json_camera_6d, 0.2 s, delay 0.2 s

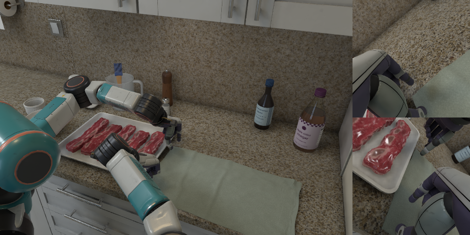R -97 200 916, 13 87 48, 50 -47 73, 22, tips 15 19 122, 15 76 123, 6 36 87, -8 31 78, -18 32 70. L -4 92 1090, 10 88 47, -51 45 -73, 22, tips 15 -19 122, 15 -75 123, 6 -37 87, -9 -32 78, -18 -32 70. Camera 698, 0 -85 -53
{"right": {"position": [-0.097, 0.200, 0.916], "rotation": [-0.858, -0.146, 0.493, 0.498, -0.473, 0.727], "gripper": 0.022, "thumb": [0.015, 0.019, 0.122], "index": [0.015, 0.076, 0.123], "middle": [0.006, 0.036, 0.087], "ring": [-0.008, 0.031, 0.078], "little": [-0.018, 0.032, 0.070]}, "left": {"position": [-0.004, 0.092, 1.090], "rotation": [0.853, 0.169, -0.494, -0.512, 0.449, -0.732], "gripper": 0.022, "thumb": [0.015, -0.019, 0.122], "index": [0.015, -0.075, 0.123], "middle": [0.006, -0.037, 0.087], "ring": [-0.009, -0.032, 0.078], "little": [-0.018, -0.032, 0.070]}}

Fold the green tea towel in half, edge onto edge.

{"right": {"position": [-0.098, 0.201, 0.916], "rotation": [-0.858, -0.146, 0.493, 0.498, -0.472, 0.727], "gripper": 0.022, "thumb": [0.015, 0.019, 0.122], "index": [0.015, 0.075, 0.123], "middle": [0.006, 0.037, 0.087], "ring": [-0.008, 0.031, 0.078], "little": [-0.017, 0.032, 0.071]}, "left": {"position": [-0.004, 0.093, 1.089], "rotation": [0.853, 0.169, -0.494, -0.513, 0.449, -0.732], "gripper": 0.022, "thumb": [0.015, -0.019, 0.122], "index": [0.015, -0.075, 0.123], "middle": [0.006, -0.037, 0.087], "ring": [-0.009, -0.032, 0.078], "little": [-0.018, -0.033, 0.071]}}
